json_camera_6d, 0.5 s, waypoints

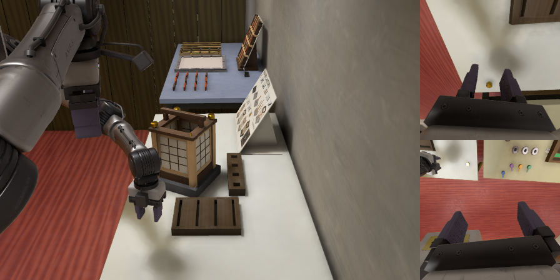R -204 -39 667, 1 89 45, 24 43 -87, 94. L -178 217 1166, 1 89 45, 97 10 -23, 42. Base. Camera 854, -2 -89 -45
{"right": {"position": [-0.204, -0.039, 0.667], "rotation": [0.971, -0.119, 0.207, 0.238, 0.433, -0.869], "gripper": 0.094}, "left": {"position": [-0.178, 0.217, 1.166], "rotation": [0.254, -0.435, 0.864, 0.967, 0.102, -0.233], "gripper": 0.042}, "base": [0.000, 0.000, 0.000]}

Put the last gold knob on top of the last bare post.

{"right": {"position": [-0.204, -0.039, 0.667], "rotation": [0.973, -0.118, 0.196, 0.229, 0.438, -0.869], "gripper": 0.094}, "left": {"position": [-0.190, 0.331, 1.082], "rotation": [0.219, -0.436, 0.873, 0.976, 0.087, -0.201], "gripper": 0.042}, "base": [0.000, 0.000, 0.000]}
